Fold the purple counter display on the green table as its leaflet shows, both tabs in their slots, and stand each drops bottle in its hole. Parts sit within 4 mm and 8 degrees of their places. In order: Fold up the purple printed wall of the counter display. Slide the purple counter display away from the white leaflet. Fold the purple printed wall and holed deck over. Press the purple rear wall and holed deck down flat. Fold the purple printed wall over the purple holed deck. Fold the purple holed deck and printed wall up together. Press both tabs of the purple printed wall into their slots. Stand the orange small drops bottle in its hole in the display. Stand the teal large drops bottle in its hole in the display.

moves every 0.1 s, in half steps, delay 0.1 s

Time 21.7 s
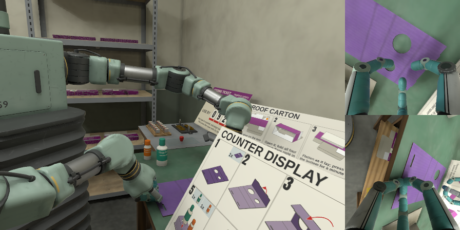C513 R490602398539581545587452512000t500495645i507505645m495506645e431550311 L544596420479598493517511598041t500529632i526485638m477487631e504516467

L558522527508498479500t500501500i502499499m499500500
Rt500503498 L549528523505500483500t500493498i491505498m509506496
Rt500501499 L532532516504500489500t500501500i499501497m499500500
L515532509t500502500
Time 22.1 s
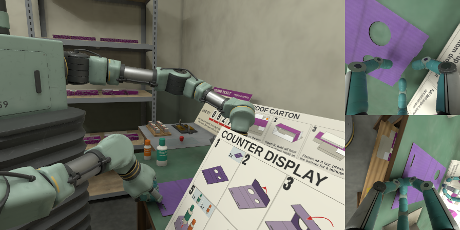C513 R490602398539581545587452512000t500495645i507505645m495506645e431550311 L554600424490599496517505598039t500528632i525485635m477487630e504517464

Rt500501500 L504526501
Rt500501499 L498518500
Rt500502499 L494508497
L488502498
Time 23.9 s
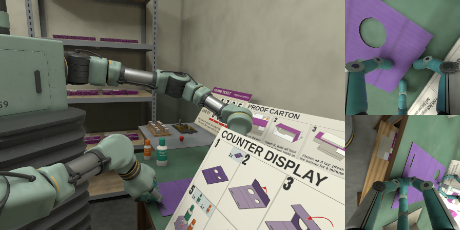C513 R490602398539581545587452512000t500495645i507505645m495506645e431550311 L553605424491600497517505598049t500533633i528484632m472484633e504520464

Rt500504498 L485474495t500498500
Rt500505498 L485476493m502498500
Rt500506498 Lt500497499
Rt500507498 Lt500497499
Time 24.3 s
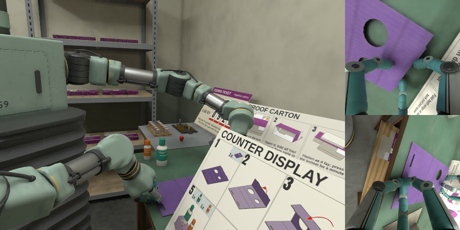C513 R489602398538581545587452512000t500495645i508505645m495505644e431550311 L552601424489599495517506598050t500534634i528484632m471484634e504518465

Rt500507498 Lt500496500m503498500
Rt500507498 Lm503497499
Rt500506498 Lm504497499
Li492504504
Rt500504497 Lt500496500m504498499
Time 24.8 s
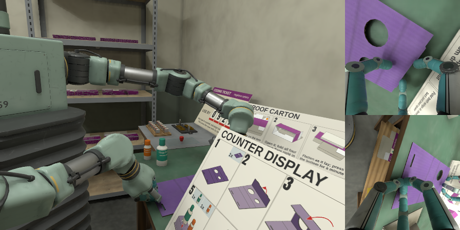C513 R489602398538581545587452512000t500496646i507505645m495506645e431550311 L552601424489599496517506598050t500534634i528484633m470484634e504518465

Rt500503497 Li492504503
Rt500502496 Li498501504
Li501499505
Rt500504497m505494496 Li503498505
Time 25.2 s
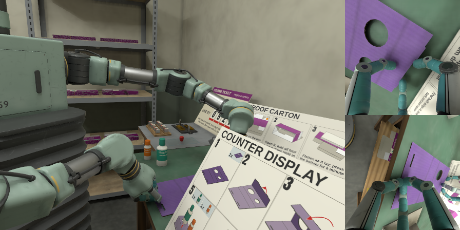C513 R489602398538581545587452512000t500494644i507504645m495505644e431550311 L552601424489599496517506598044t500533635i521488638m471484634e504518465

Rt500506498m509491493
Rt500508498m512488490
Rt500510499m508493495 Li506497505
Rt500512498m505495496 Li507497505
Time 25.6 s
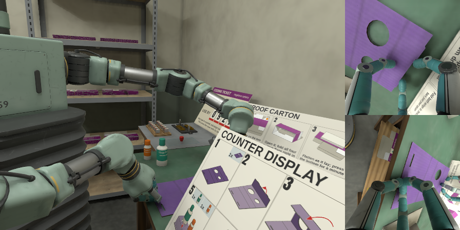C513 R489602398538581545587452512000t500494645i508504645m495504644e431550311 L552600424489599496517506598046t500533635i522487642m471483634e504518465

Rt500505499m505496497 Li508497504
Rt500504497 Li509496504
Rt500503496 Li509495504
Rt500502495m505494496 Li507495503
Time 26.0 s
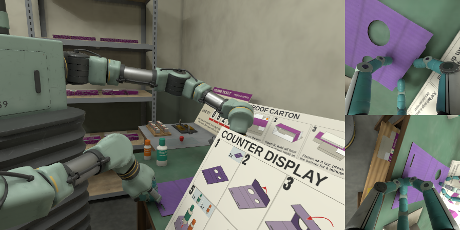C513 R489602398538581545587452512000t500496645i507505645m494506645e431550311 L552600424489599496517506598051t500534636i531483647m474482633e504518465

Rt500502495
Rt500503496
Rt500506498m507493496 L491496496500498502500i494503497
Rt500509499m511490493 L492496497499498508500i491505496
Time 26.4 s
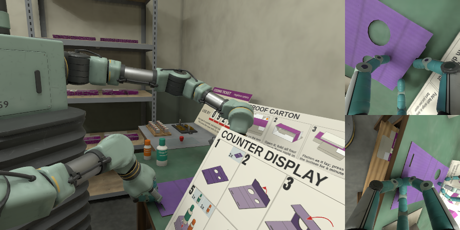C513 R489602398538581545587452512000t500493643i507503645m495504644e431550311 L552601424488599495517507598054t500533636i535480649m474482633e504518465

Rt500514497m512488492 L494496497495498515500i492504497
Rt500515497m509491494 L497496495492494519500
Rt500508498m506494495 L499496496493488517500
Rt500502498m505494496 L499498496494480511500
